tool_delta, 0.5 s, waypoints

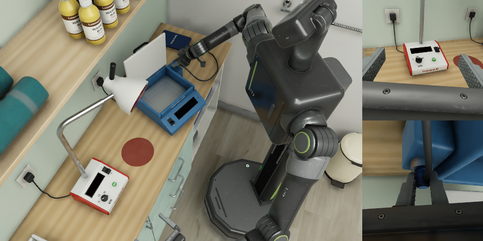R -32 1309 1221, -63 75 21, -30 1 -96, 19. L -108 1174 303, -75 7 66, 66 5 75, 110. Camera 1425, 0 84 54, 100 0 0

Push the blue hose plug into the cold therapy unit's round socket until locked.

R491500492499502501481 L500500502500500500500
